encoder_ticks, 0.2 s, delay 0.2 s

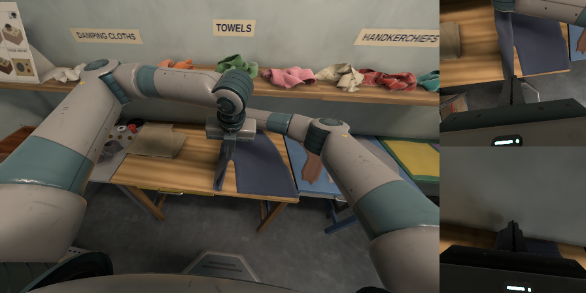R joints 76 10 -94 70 -156 60 -98, 886 -2 900, 82 2 -57, 2 -100 0, 4. L joints 94 17 -83 126 87 -98 107, 467 9 1030, 19 0 -98, 0 -100 0, 3. Torso joints 708. Base. Camera 136 8 1432, 67 7 -74, 10 -100 0
2917,2162,975,2846,269,2726,927,4,3116,2246,1102,3477,3035,934,3271,3,708,0,0,2048

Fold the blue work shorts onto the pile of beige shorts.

2911,2196,982,2878,250,2723,956,1,3149,2214,1100,3444,3054,952,3276,1,710,0,0,2048
